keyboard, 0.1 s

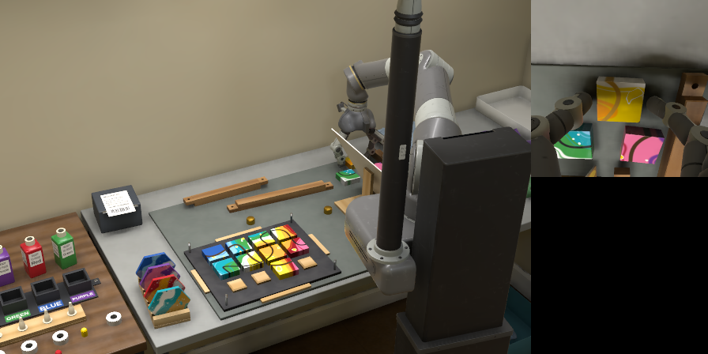R 272 1328 2271, 0 100 0, 90 0 43, 67, tips 0 -46 176, 30 124 157, 0 44 178, -30 125 157. Base. Camera 1363, 0 52 85, 100 1 0

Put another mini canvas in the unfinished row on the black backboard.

> x2 thumb 0 4 0 middle 0 -3 0
